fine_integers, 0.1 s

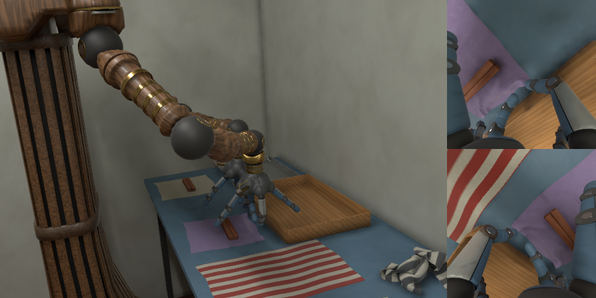R 523 -270 64, 0 0 -100, 0 100 0, 28, tips 0 -24 179, 145 0 159, 0 24 179, -146 0 157. L 525 -81 65, 0 0 -100, 0 100 0, 28, tips 0 24 179, 146 0 157, 0 -24 178, -144 0 160. Base. Camera 98 -1669 725, 22 94 -26, 97 -25 -8
52259,-26953,6398,53,-31391,-16,2783,0,-2365,17853,14460,-11,15892,3,2377,17875,-14638,2,15725,52474,-8121,6532,-4,-31380,-27,2804,0,2392,17853,14557,3,15726,-33,-2372,17844,-14384,-1,15956,0,0,0

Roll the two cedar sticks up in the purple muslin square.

52265,-27040,4899,49,-31419,-5,2834,0,-2426,17928,14646,-12,15781,3,2422,17890,-14629,2,15734,52378,-8118,5052,-13,-31388,-5,2867,0,2376,17933,14564,3,15718,-31,-2412,17819,-14694,-1,15650,1,0,0
